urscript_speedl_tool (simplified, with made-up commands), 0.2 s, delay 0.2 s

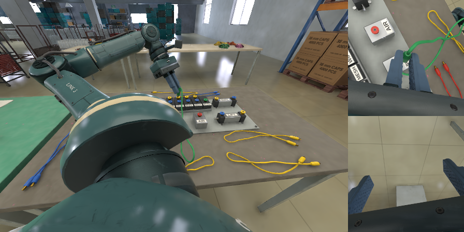R 461 153 -406, 31 94 13, -38 0 92, 110. L 13 212 430, 48 82 -32, -55 -1 -84, 11. Base. Head 68 39. Camera 419, 0 63 78, 100 0 0

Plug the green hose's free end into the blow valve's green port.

right: speedl(in_tool([0.000, 0.000, 0.000, 0.00, 0.00, 0.00]), a=5)
right: rq_move(0)
left: speedl(in_tool([-0.002, -0.213, 0.064, -0.01, 0.13, 0.03]), a=5)
left: rq_move(255)
set_base([0.000, 0.000, 0.00])
set_head([0.00, 0.00])
